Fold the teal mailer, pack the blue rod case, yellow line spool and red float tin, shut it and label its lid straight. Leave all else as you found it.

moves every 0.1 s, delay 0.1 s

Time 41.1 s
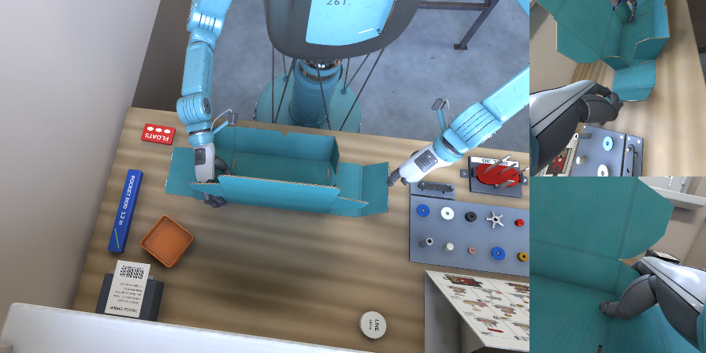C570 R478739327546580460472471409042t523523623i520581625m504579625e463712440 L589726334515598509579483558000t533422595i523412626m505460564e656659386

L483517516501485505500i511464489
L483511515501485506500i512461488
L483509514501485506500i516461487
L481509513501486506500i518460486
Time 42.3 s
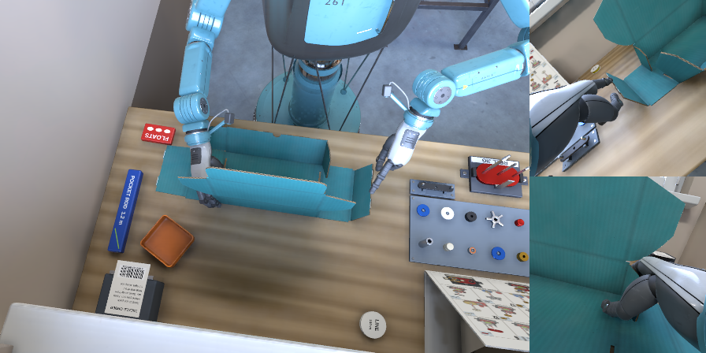C570 R476739327546579459469470410042t522525623i518584625m504580625e463712441 L577731345485599501518502598000t533422595i543361599m505460564e658676395

L489511507504486503500i506510507
L489510507504485502500i500516513e484513496
L490510506504486502500i494516515
L493509505504492501500i491519517
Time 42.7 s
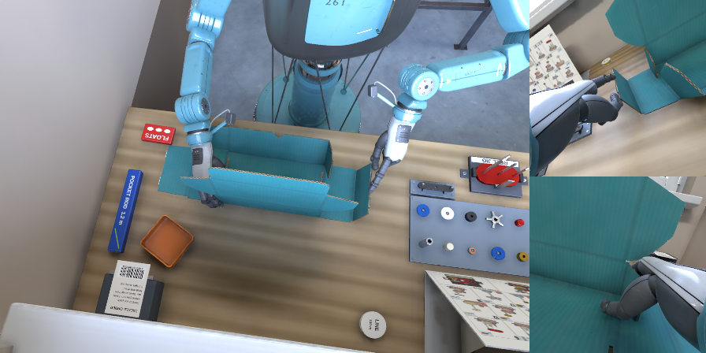C570 R477739327546579459470470409042t523524623i518583625m504580625e463712440 L573732346477597495494504600000t533422594i551363599m505460564e654683396

Li491516513
L499501499502500499500i490511508
Li491507505
Lt500501500i492507504
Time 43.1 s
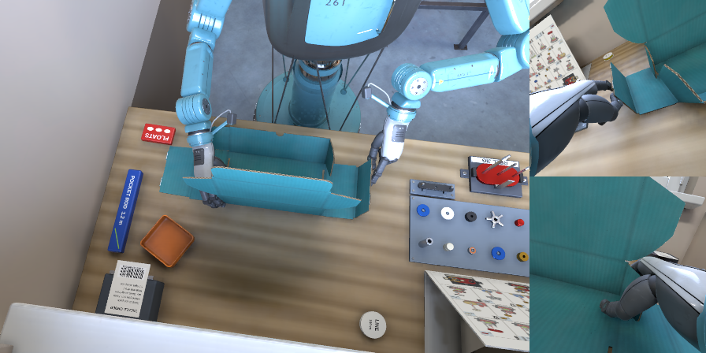C570 R478739327546579460471470409042t524524623i520582625m504580625e463712440 L572734348477597497489501599000t533422594i539384617m505460564e651685396

R504512500 L501507499i493504502
R502512499 L503518499
R500512498 L499523500
R499512498501500503500 L489518501
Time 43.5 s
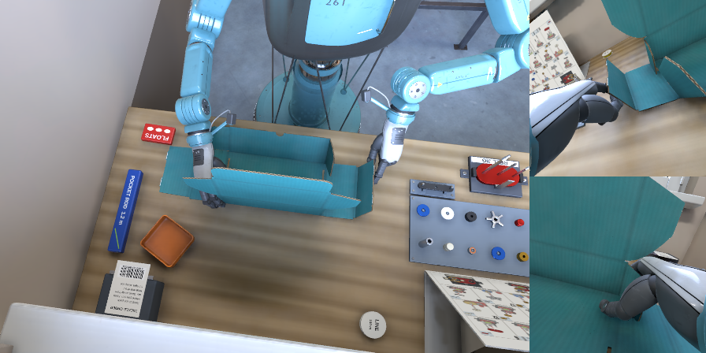C570 R478739327546579460471470409042t525523623i520582625m504579625e463712440 L573737348477597498489500599000t533422594i529390621m505460564e651686397

R499512498 L481511502
L481506501
L485500501t501501501
L491493500t501501502e494497492
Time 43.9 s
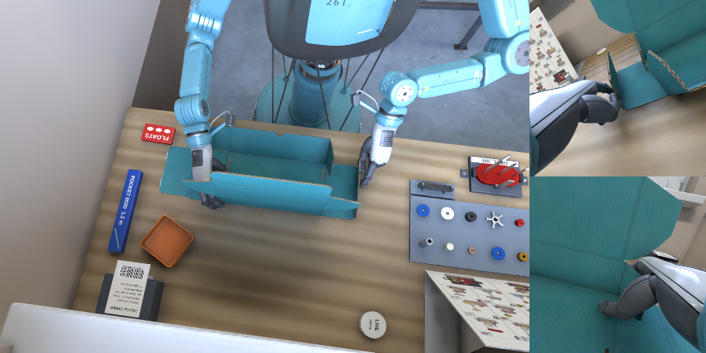C570 R477740326546579460471471409044t527521623i520580625m504579625e462712439 L568742348477597498489500599000t532422593i529390621m505460564e646690396

L493486500i500501501
L492481500
L489479500t502500501
L487479501i502501500
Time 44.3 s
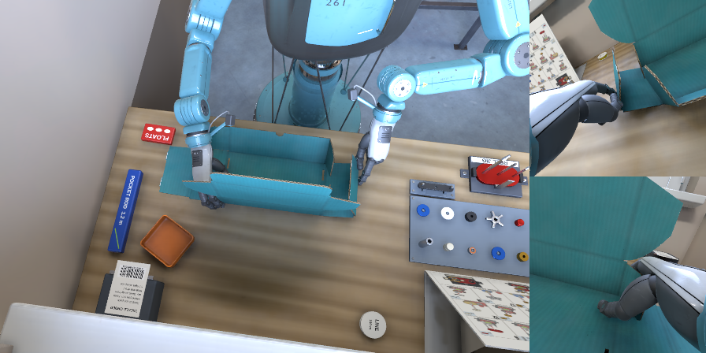C570 R477740326546580460471471409044t527521623i520580625m504579625e462712439 L565736349477597497489500599000t532422595i527390621m505460564e644689394

L488484501
L493492500i503501500
hold
hold
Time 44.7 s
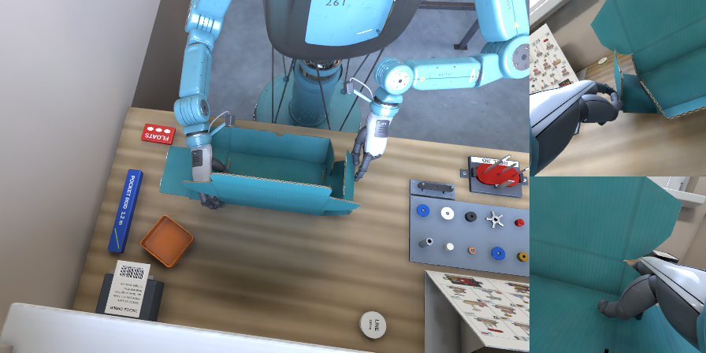C570 R477740326546579460471471409044t527521623i520580625m504579625e462712439 L562731349477597497489500599000t533422595i528390621m505460564e642688391

Lt500501500i503501501
Lt499500500i501500501
Lt499507507i499501501m500501504
Lt497527524i497502502m500500523
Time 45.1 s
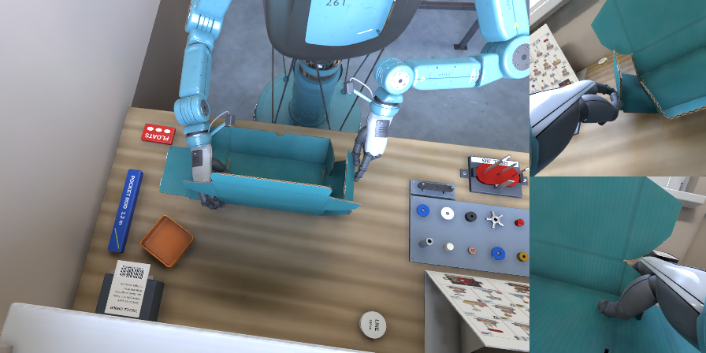C570 R477740326546579460471471409044t527521623i520580625m504579625e462712439 L562731349477597497489500599000t533422594i528389622m505460564e642688391

Lt491560532i496504502m499474552
Lt490578524i496504502m499441554
Lt490566512i496503501m499443533
Lt491540498
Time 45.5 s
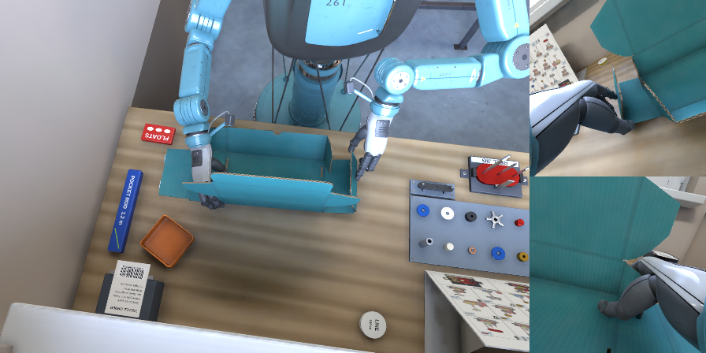C570 R477740326546580460471471409044t527521623i520580625m504579625e462712439 L561731349477597497489500599062t523484628i523392624m504422624e642688391

L499501499t493519496m500481500
hold
Li501503501
L498500500497499502500m500498499
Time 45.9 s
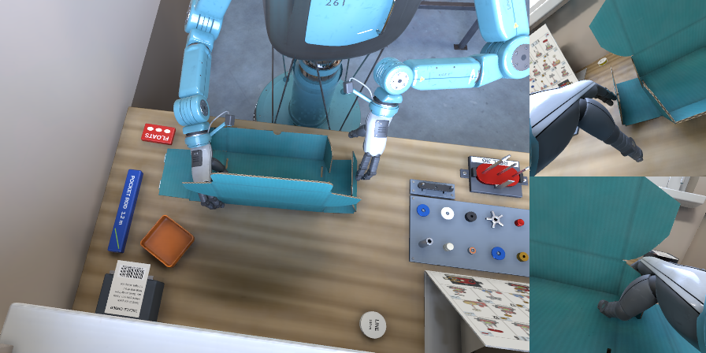C570 R477740326546580460471471409044t527521623i520580625m504579625e462712439 L561731349477597497489500599096t515512623i520393623m504395626e641688391

L494499500492497507500i501503501
L492498501489496511500i501503501
L491498501487495512500e504512515
L487496502487495512500i501503501
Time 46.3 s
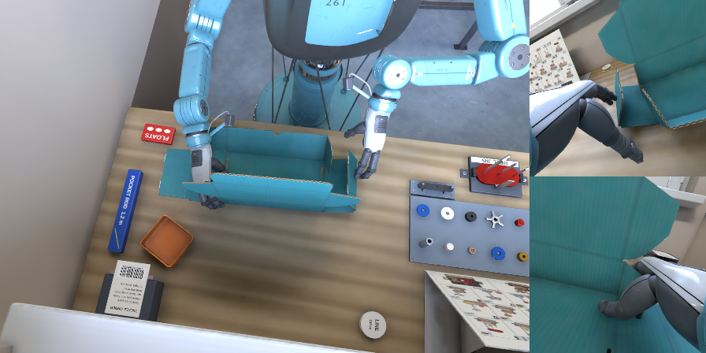C570 R477740326546580460471471409044t527521623i520580625m504579625e462712439 L559730349467593484484511598096t515512623i520394624m504394625e642691394

L480493502489495511500
L476493501492497509500i502503501
L476494498494499507500
L478495491497502504500i502504501
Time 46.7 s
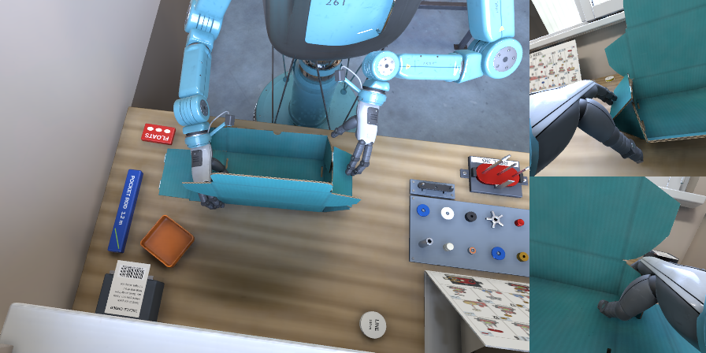C570 R477740326546580460471471409044t527521623i520580625m504579625e462712439 L551726349456584469475522594096t515512623i521395624m504393625e639697399

L480496481499504502500i501505501e487494486
L483498474501505500500i500506502
L485499474501505500500i499506502m501502501
L486499478503504496500t501499501i499506502m501502501
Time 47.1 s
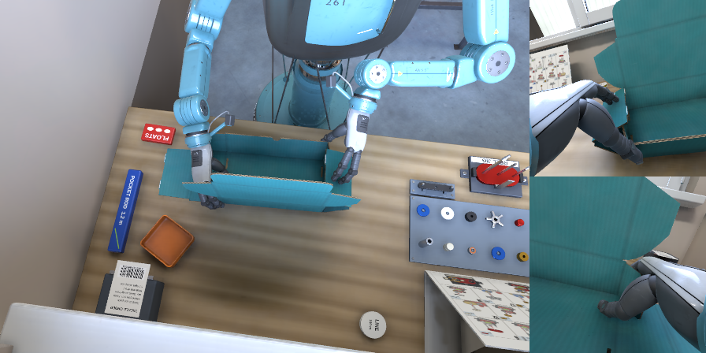C570 R477740326546580460471471409044t527521623i520580625m504579625e462712439 L544724343453582469478524595096t514513623i522399625m504392625e633696395

L487497484507501490500t502498501i500503500m500502501
L487497490507499484500i500500499m500501500
L489498495504499481500i500499499e468485480
L491500497502499480500t502496502i500498500e469486483
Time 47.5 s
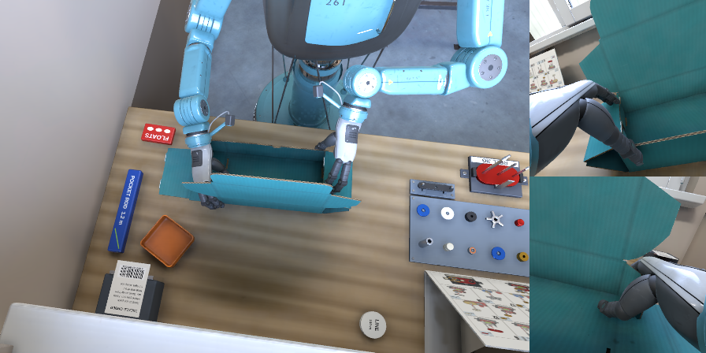C570 R477740326546580460471471409043t527521623i520580625m504579625e462712439 L539723337466591476484519597096t514514622i521404626m504394625e625691387

L493501498501498480500t503496502i500499500m500499500e469487487
L493502498501498481500t503495502i500501500
L493502498502498481500
L494503498503498481500t504495502i501502501
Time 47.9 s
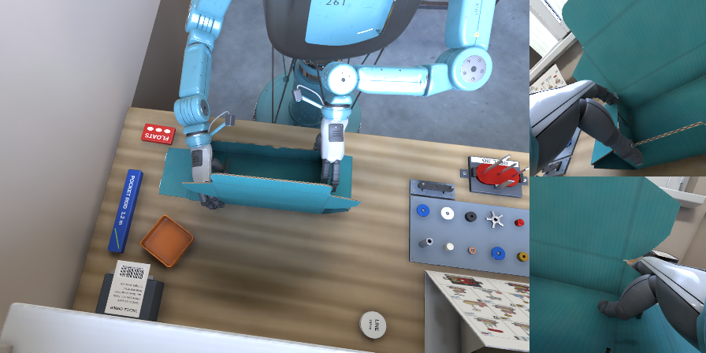C570 R477740326546579460471471409043t527521623i520580625m504579625e462712439 L537723337492597477488522597096t514514622i520402626m504393625e612686382

L494504497503498480500i501503501
L495505497503498480500t505494502i502505501
L495507497503498481500
L496507497503498485500t506493503i502506502
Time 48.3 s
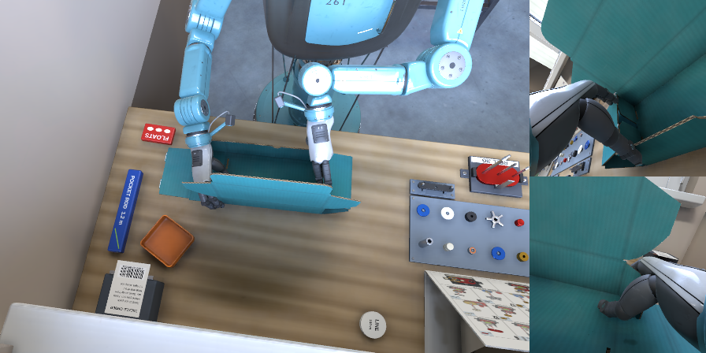C570 R477740326546579460471471409043t527521623i520580625m504579625e462712439 L536723337519596479491523597096t513514622i519402625m504393625e599682380

L498507497503499492500t507493503i503507502
L501506497
Lt508491503i502508502
Li502509502
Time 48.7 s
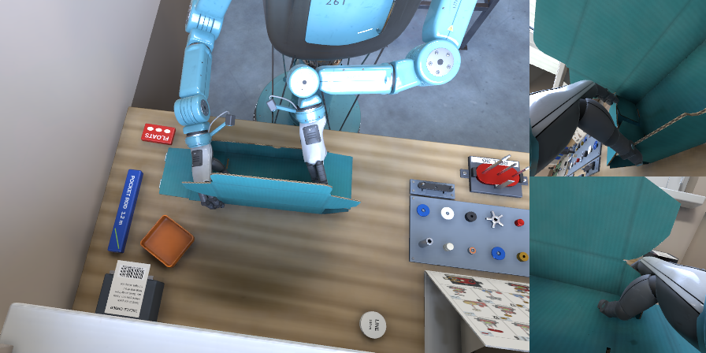C570 R477740326546579460471471409043t527522623i520580625m504579625e462712439 L535723337528594481493522597096t513514622i521401626m504393625e593680380

L500506498503500499500t507491503i502508502
L497504501508502499500t507491503i502507501
L493502503513505499500e497493497
L489501503516507500500i500497499m500501500e496491496
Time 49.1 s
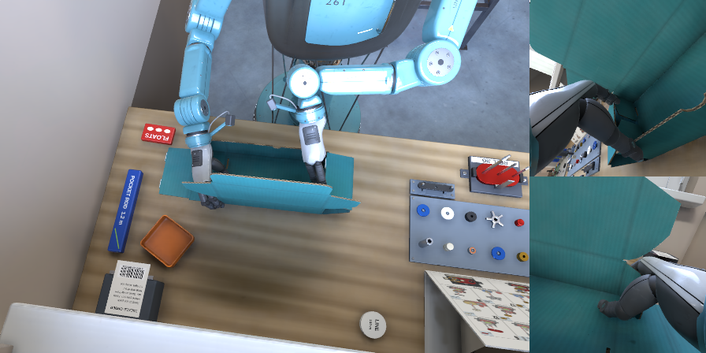C570 R477740326546579460471471409043t527521623i520580625m504579625e462712439 L535724338529594483495519598096t516511623i522405627m504393625e593680380

L488504503518508501500i499489498e496489495
L489507502520509502500t501498501i499489498m507505502e498489495
L492511501521511502500t499500500i499493498e501491495
L496514500522512502500t496505499m516508504e505490494
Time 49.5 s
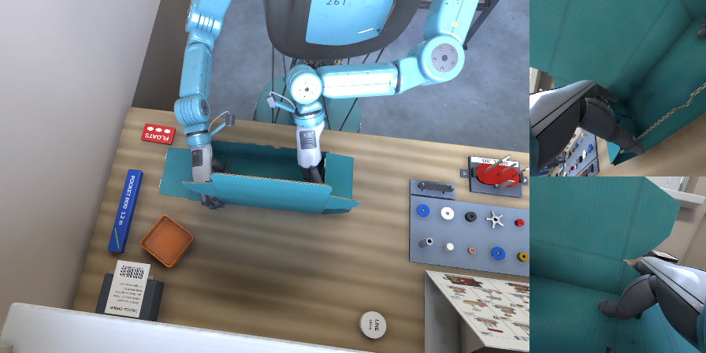C570 R477740326546579460471471409043t527522623i520580625m504579625e462712439 L532722339529596502504497600096t521506625i522396625m489389622e591675378

L500517500524513502500t495506498i500498499m521509504e507491494
L503518500525515503500m523509505e511493494
R499503497501500500500 L498502496501500500500t498500500i501500500m524511506e500500500
L497504498498497500500i500499499m525511506e497504502
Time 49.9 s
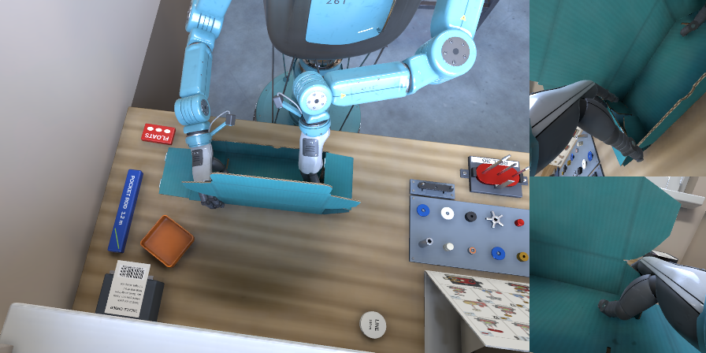C570 R477740326546579460471471409043t526522623i520581625m504579625e462712439 L534720337531594512515482597096t516511623i521398625m490395622e593668375

Lm520510503
Lm513507501
Lm511506501
Li500496499m509506501
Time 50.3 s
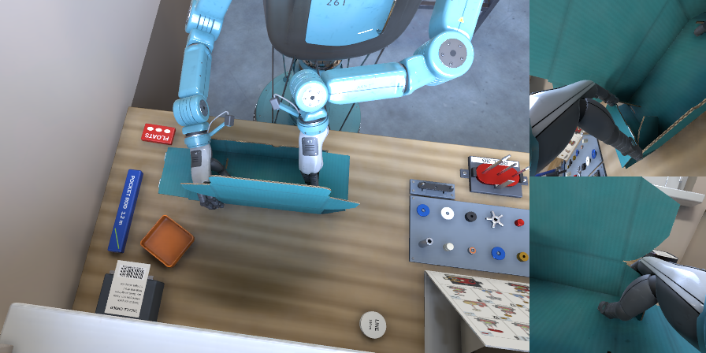C570 R476739326547579460470472409045t525520624i520579625m504579625e462712439 L534719336531595508509489599095t516510624i521401626m507399626e592668375

Lm509505501
Lm507504501
Lm506504501
hold
R500506500499499502500 L498504505m505503501
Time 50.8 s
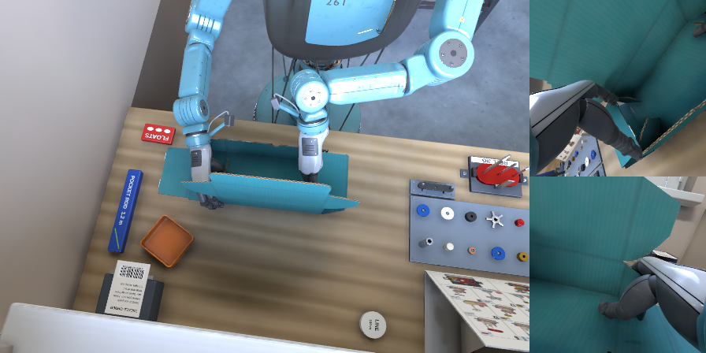C570 R477739326547579460470472409045t525520624i520579625m504579625e462712439 L533719336531595508510488599096t516509624i521397625m508399626e592668375

R500509500498499503500 L499495508505502501500m506503501e505492496
R500512501498498504500 L501486510504501503500e510486493
R500514501498498505500 L506479508502500504500m501502500e515485492
R500515501498498505500 L515478507500498506500m496498499e526485491
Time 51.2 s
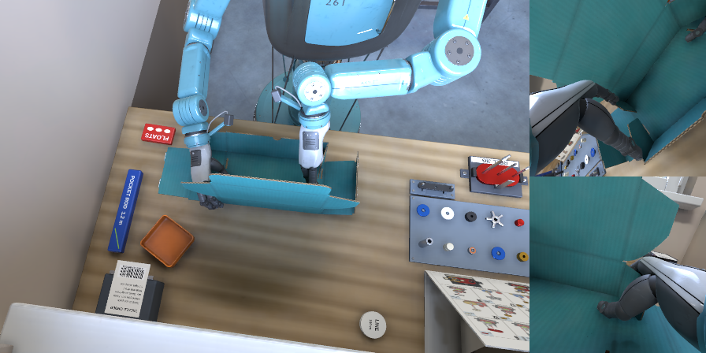C570 R476739326546578459472469409045t527520624i520579625m504579625e461712440 L533715339528595510511486598096t516509624i522398625m512400627e594665373

R501515501 L527480507499496509500m495497499e542490491
L539485508498494513500m496497499e558500496
L548494509498493516500m496498500e568511504
L552502510497493517500e573516513
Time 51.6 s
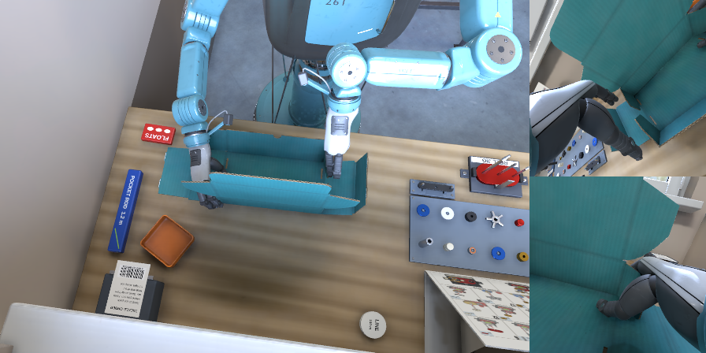C570 R476740326546578458473467409044t529521623i520580625m504579625e460711440 L545707343512599508507491599096t516509624i521397625m506397625e611661371

L553506510497492517500m498500500
L548514510497492517500
L537530510497492517500e555532540
L524543508497494513500
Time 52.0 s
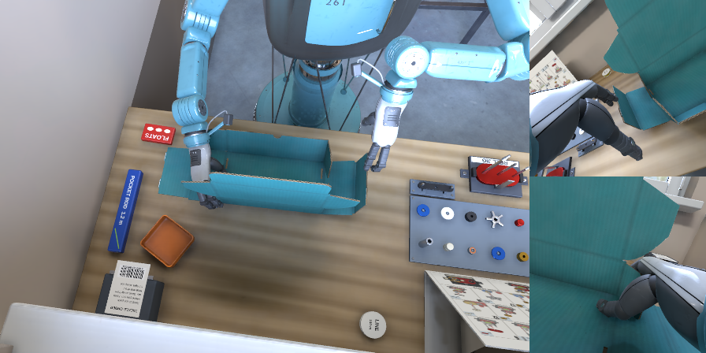C570 R476740326546578458473467409044t529521623i520580625m504579625e460711440 L565711348486599503498497600096t515509624i521397625m504397626e641669379

L510545505498497507500
L501543501500499503500
L497542499
L497534499e495513506
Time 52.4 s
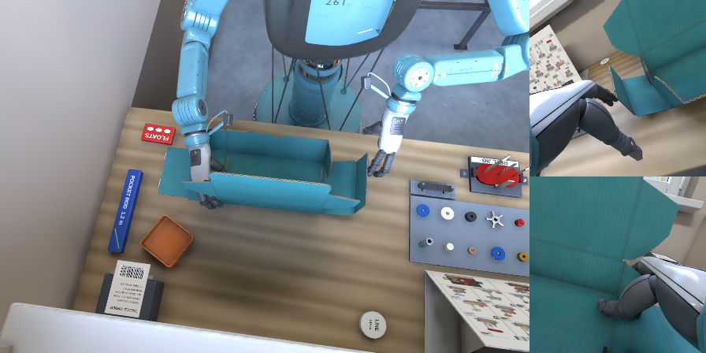C570 R476740326546578458473467409044t529521623i520580625m504579625e460711440 L569729350476597500494498600096t515509624i521397625m504397626e650681392

L497518499e497505502
hold
hold
L500501499
hold
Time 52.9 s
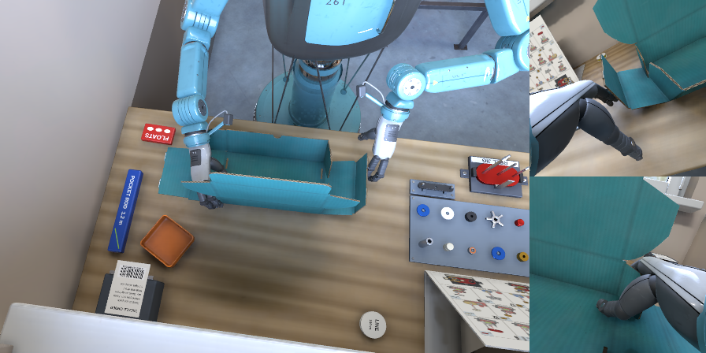C570 R476740326546579458473467409044t529521623i520580625m504579625e460711440 L568736350476597500494498600096t515509624i521397625m504397626e649684393

hold
L500501499
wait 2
L492508500500499504500
L486515501500498508500
L485513501500498508500
L487506501498497507500
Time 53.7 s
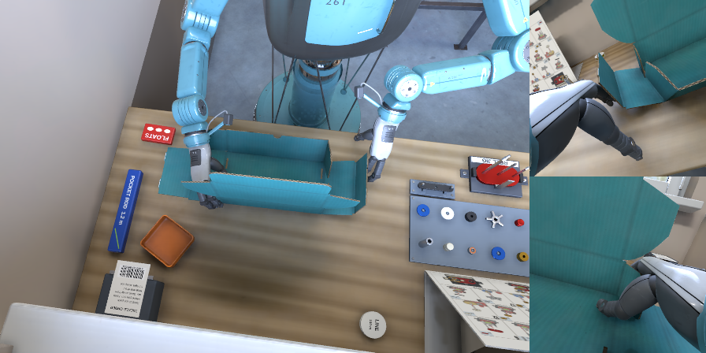C570 R476740326546579458473467409044t529521623i520580625m504579625e460711440 L565738350471596500492498600096t515509624i521397625m504397626e648687395

L488499502495497507500
L488494503494497507500
L487490503493496506500
L485489504492496506500i502501501
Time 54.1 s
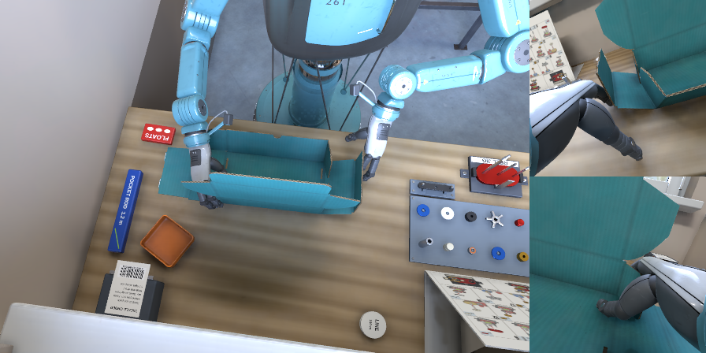C570 R476740326546579458473467409044t529521623i520580625m504579625e460711440 L561738351463593493488503599096t515509624i520396625m504396625e647691398

L484489504492497505500e491508502
L483490504492498504500
L481490502492498503500
L480491501493498503500i501502501
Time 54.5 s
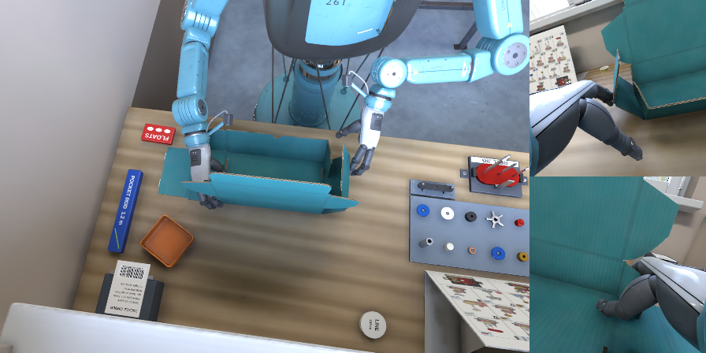C570 R476740326546579458473467409044t529521623i520580625m504579625e460711440 L554733352456587479482514597096t515509624i521396625m504396625e643695400

L480493496495499503500
L481494491496500503500
L483493484497502502500
L484491478499504501500e490491484
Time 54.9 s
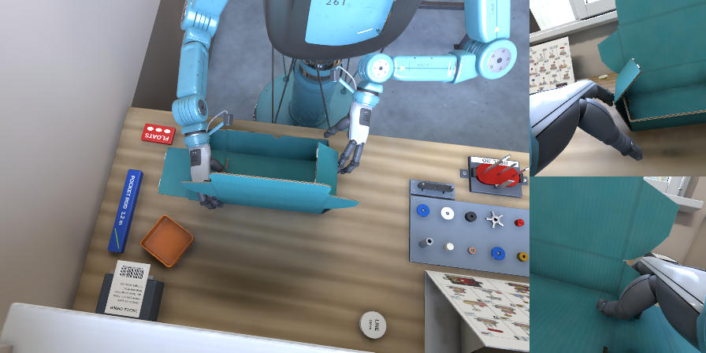C570 R476740326546579458473467409044t529521623i520580625m504579625e460711440 L546729351453583472479521596096t515509624i521398626m504396625e636698399

L486492475500505500500i501499500e492487482
L487496477501505499500i501498500e491488484
L485496483505503494500
L483495489507501487500
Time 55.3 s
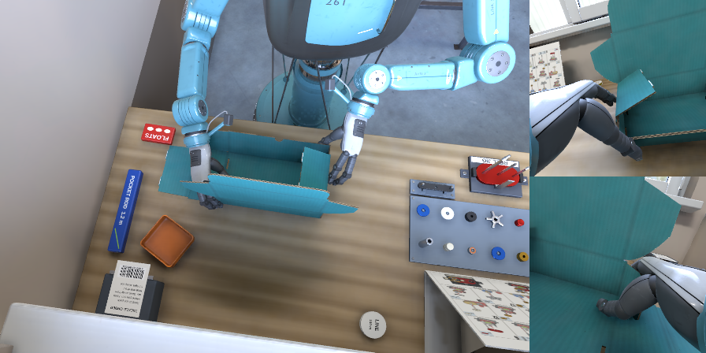C570 R476740326545578458473467410043t529522623i520581625m504579625e460711440 L541727342451583474484521596096t515510624i518398625m504397625e632695393

L483495495505501482500i504500500
L485496498502501481500i507501501
L486498500501502481500i509503502e467486484
L486500500502502481500i510504502e467486486
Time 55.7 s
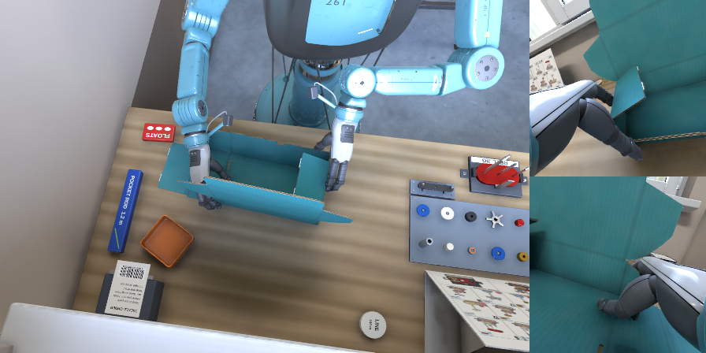C570 R475740326545578457472467410042t530523623i519582625m504579625e460711440 L539726339469593479485517597096t515510624i515394623m503396625e621690386

L486500501502503481500i511505503e466487489
L485501502503503481500i512506503e466487492
L485502502503503481500i513508503
L485503502504504481500i514508503
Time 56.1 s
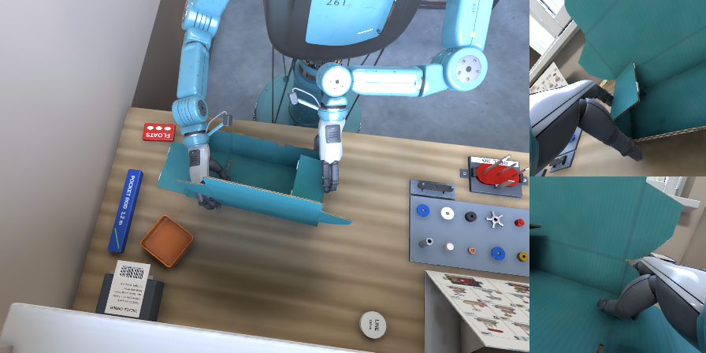C570 R475740326545578457471467410042t529523623i519582625m504579625e460711440 L538726338499598481486519597096t515510624i515393623m503396625e608685381

L485504502505504481500i514509504
L485504502505505483500i515510504
L486505502504506489500i516511504
Li516513504
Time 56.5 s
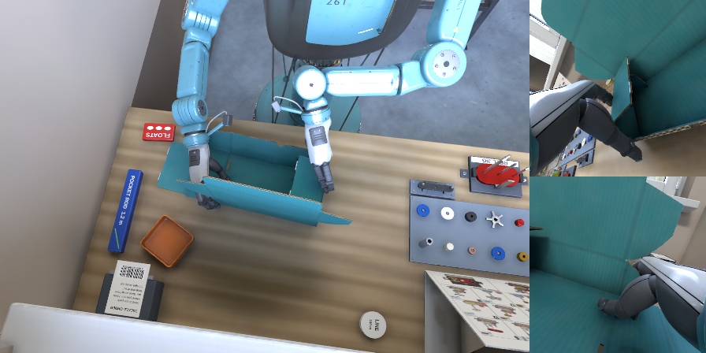C570 R475740326545578457471467410042t529524623i518583625m504579625e460711440 L537725338525596485487518597096t514510624i515393623m503396625e594680380

Li517513505
Lt502498501i517514505
L488505503i518514505
Li518515504
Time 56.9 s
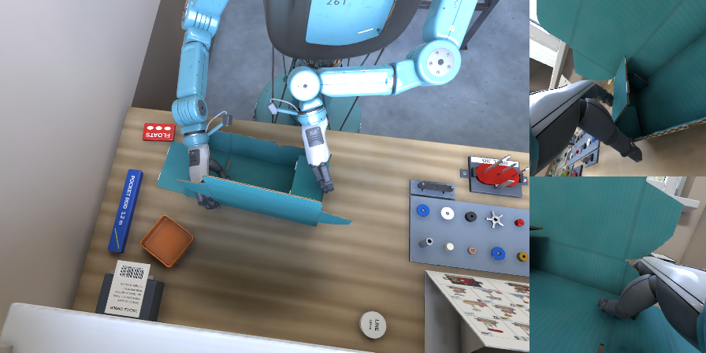C570 R475740326545578457471467410042t529524623i518583625m504579625e460711440 L537725338529595485487519597096t514511623i515394624m503397625e593680381

Lt501497501i512507503m501500500
Lt501492502i507505502m501502500
Lt500490502i506506502m501503500
Lt501495501i507504502m501502500
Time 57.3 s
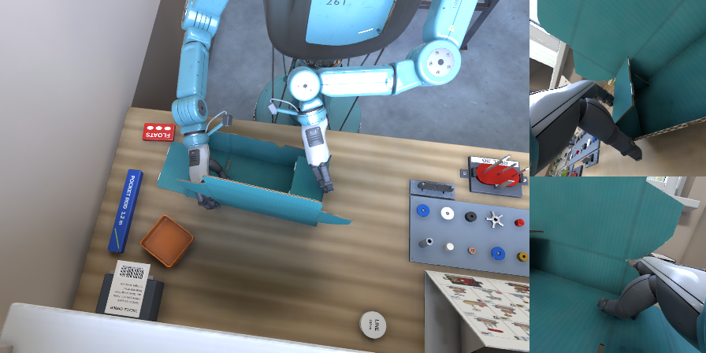C570 R475740326545578457471467410042t529524623i518583625m504579625e460711440 L537725338529595485488519597096t515508624i514394624m503397625e592680381

Li508505503m501503500
hold
Lt501501500i509505502m502502500
L491505503t501502500i509505503
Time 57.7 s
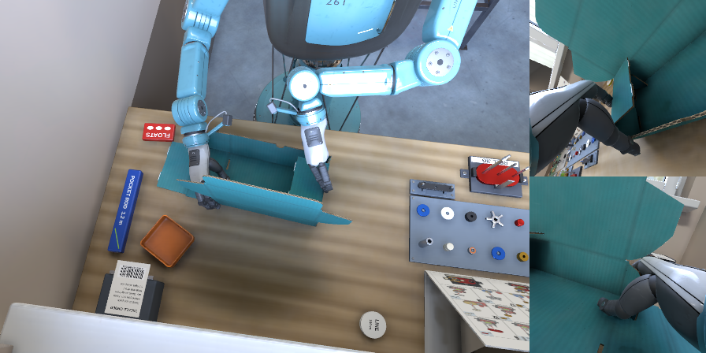C570 R475740326545578457471467410042t529524623i518583625m504579625e460711440 L537726338528595486488518598093t514504625i512393623m502399625e592680381

L499505502503506505500t501501500
L510505502503508513500
L520506503503509518500e556511497
L526508505503508519500t500503499i507505502m501498500e561511502
